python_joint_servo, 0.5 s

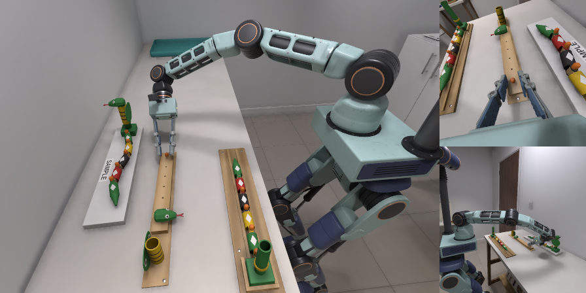R joints 44 81 41 49 3 81 62, 613 -105 53, -1 77 -64, 100 1 0, 30. Torso joints 346. Base. Camera 478 553 589, -7 -77 -63, -100 10 -1
arm.servo_j([0.773, 1.411, 0.710, 0.853, 0.055, 1.407, 1.086])
arm.gripper.move(0.030)
torso.move(0.346)
base.move(0.000, 0.000, 0.000)

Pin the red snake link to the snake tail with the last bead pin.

arm.servo_j([0.774, 1.411, 0.709, 0.856, 0.055, 1.403, 1.085])
arm.gripper.move(0.009)
